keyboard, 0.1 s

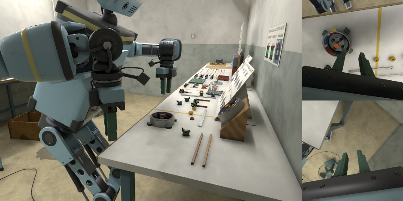R -98 216 453, 1 100 0, 40 0 -92, 24. L 75 240 988, 0 100 -2, 66 2 75, 33. Base. Camera 385, 0 28 96, 100 0 0

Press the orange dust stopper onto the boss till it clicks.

-
